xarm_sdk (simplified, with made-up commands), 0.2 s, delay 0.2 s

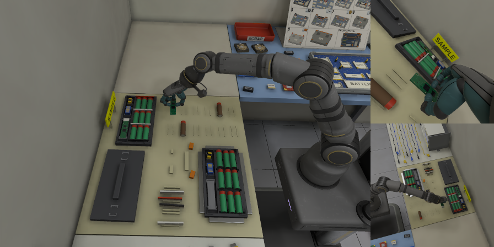R 584 -189 861, -2 0 -100, 100 -1 -2, 8, tips 15 24 91, 15 53 92, 5 37 55. Base. Camera 566 480 1558, -3 -64 -76, -100 0 4
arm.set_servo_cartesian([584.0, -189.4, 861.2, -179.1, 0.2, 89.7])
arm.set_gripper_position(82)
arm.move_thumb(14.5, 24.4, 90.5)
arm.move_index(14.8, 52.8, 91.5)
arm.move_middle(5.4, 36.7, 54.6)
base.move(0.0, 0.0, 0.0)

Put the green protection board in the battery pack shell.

arm.set_servo_cartesian([534.2, -64.5, 861.7, -176.7, 0.3, 89.6])
arm.set_gripper_position(0)
arm.move_thumb(14.7, 28.4, 89.1)
arm.move_index(15.7, 48.9, 89.6)
arm.move_middle(5.4, 36.7, 55.0)
base.move(0.2, -0.1, 0.0)
